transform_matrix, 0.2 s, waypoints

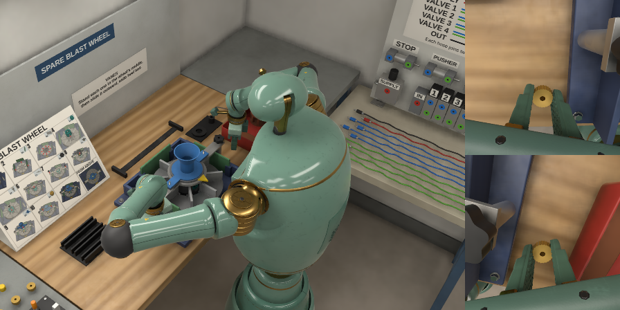R 336 -280 50, 1 0 -100, 39 -92 0, 23. L 358 219 46, 0 0 -100, -36 -93 0, 24. Base. Camera -318 1110 1438, 31 -66 -69, -88 -47 5
right matrix: 0.919 0.393 0.010 0.336 0.393 -0.920 0.002 -0.280 0.010 0.002 -1.000 0.050; gripper: 0.023
left matrix: 0.934 -0.358 -0.002 0.358 -0.358 -0.934 -0.003 0.219 -0.001 0.004 -1.000 0.046; gripper: 0.024
base: 0.000 0.000 0.000

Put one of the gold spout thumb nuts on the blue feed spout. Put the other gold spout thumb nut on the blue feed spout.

right matrix: 0.909 0.417 0.002 0.338 0.417 -0.909 0.008 -0.276 0.005 -0.006 -1.000 0.104; gripper: 0.000
left matrix: 0.972 -0.233 -0.002 0.363 -0.233 -0.972 -0.004 0.199 -0.001 0.004 -1.000 0.097; gripper: 0.000
